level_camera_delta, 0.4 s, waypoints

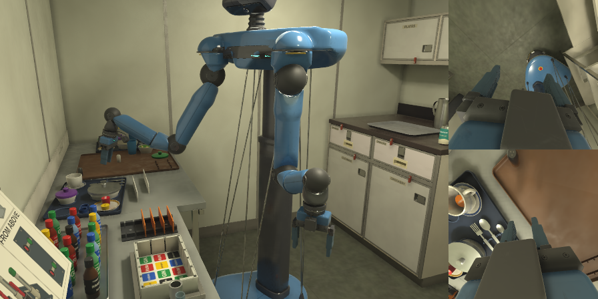R -570 478 1571, -23 97 -1, 13 4 99, 35. L 269 580 956, 0 100 0, -88 0 47, 94. Base. Camera 1445, 0 26 96, 100 1 0

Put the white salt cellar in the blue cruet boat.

R490499645501515487500 L500500500 B500500500
